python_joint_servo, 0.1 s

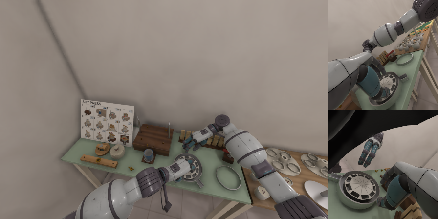R joints 47 31 -33 81 102 -91 -85, 607 -112 84, -15 38 -91, -33 85 41, 45, tips 21 26 153, 33 91 155, 9 90 154. L joints 22 34 -49 130 13 -46 17, 449 -74 93, 27 -31 -91, -61 67 -41, 44, tips 22 -26 153, 34 -90 154, 9 -91 155. Torso joints 533. Base. Head 6 38. Camera 157 9 743, 78 8 -62, 11 -99 0
right.servo_j([0.816, 0.533, -0.579, 1.416, 1.781, -1.594, -1.476])
right.gripper.move(0.045)
right.move_thumb(0.021, 0.026, 0.153)
right.move_index(0.033, 0.091, 0.155)
right.move_middle(0.009, 0.090, 0.154)
left.servo_j([0.376, 0.594, -0.856, 2.268, 0.224, -0.796, 0.302])
left.gripper.move(0.044)
left.move_thumb(0.022, -0.026, 0.153)
left.move_index(0.034, -0.090, 0.154)
left.move_middle(0.009, -0.091, 0.155)
torso.move(0.533)
base.move(0.000, 0.000, 0.000)
head.move(0.106, 0.667)

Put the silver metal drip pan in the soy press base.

right.servo_j([0.817, 0.531, -0.580, 1.414, 1.780, -1.595, -1.476])
right.move_thumb(0.022, 0.026, 0.153)
left.servo_j([0.325, 0.563, -0.841, 2.266, 0.145, -0.810, 0.314])
